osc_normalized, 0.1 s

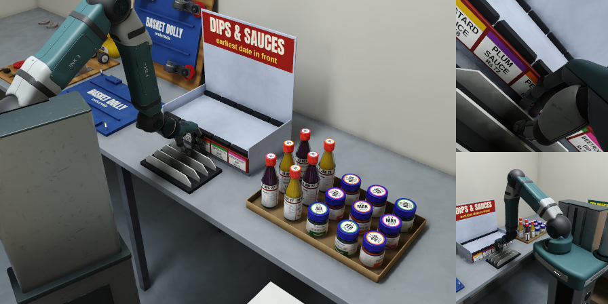R 182 -477 46, 0 -18 -98, 28 -95 17, 15, tips 15 32 125, 24 62 125, 6 62 126. Base. Camera -999 79 963, 70 -41 -58, -52 -85 -3

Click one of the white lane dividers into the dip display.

[0.000, 0.000, 0.000, 0.000, 0.000, 0.000, 0.68, 0.000, 0.000, 0.000, 0.000, 0.000, 0.000, 0.000, 0.000, 0.000, 0.000, 0.000, 0.000]
